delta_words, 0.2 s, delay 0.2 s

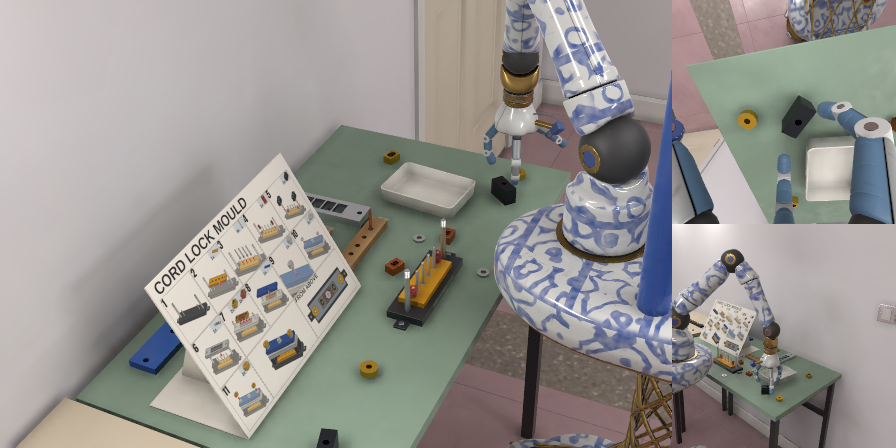R 310 1136 1804, 0 100 0, -92 0 -40, 129, tips 0 -116 123, 44 25 147, -44 25 147. Base. Camera 1209, -3 57 82, 100 5 0

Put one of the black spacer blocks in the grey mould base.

R left 1 down 12 near 2 tipaway 0 close 2t500504503i500500500m500500500 B500500500
